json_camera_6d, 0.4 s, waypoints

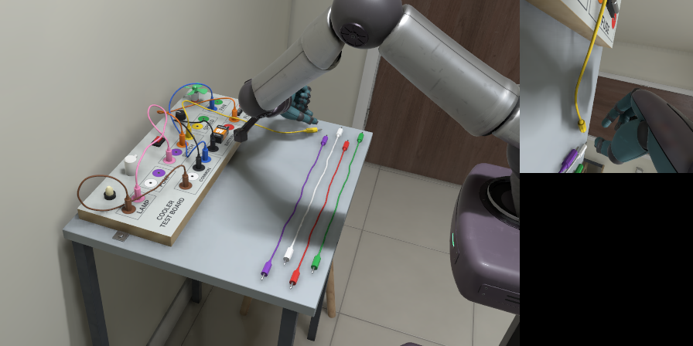R 118 -133 1276, 77 36 53, -24 -61 75, 8, tips 15 30 124, 15 63 125, 7 43 74, -10 40 66, -22 39 60. Base. Camera 1534, 7 -79 -61
{"arm": {"position": [0.118, -0.133, 1.276], "rotation": [-0.595, 0.706, 0.384, -0.241, -0.613, 0.753], "gripper": 0.008, "thumb": [0.015, 0.030, 0.124], "index": [0.015, 0.063, 0.125], "middle": [0.007, 0.043, 0.074], "ring": [-0.010, 0.040, 0.066], "little": [-0.022, 0.039, 0.060]}, "base": [0.000, 0.000, 0.000]}

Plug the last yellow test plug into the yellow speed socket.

{"arm": {"position": [0.114, -0.103, 1.299], "rotation": [-0.599, 0.705, 0.379, -0.249, -0.614, 0.749], "gripper": 0.008, "thumb": [0.015, 0.030, 0.124], "index": [0.015, 0.063, 0.125], "middle": [0.006, 0.043, 0.074], "ring": [-0.010, 0.040, 0.065], "little": [-0.022, 0.039, 0.060]}, "base": [0.000, 0.000, 0.000]}
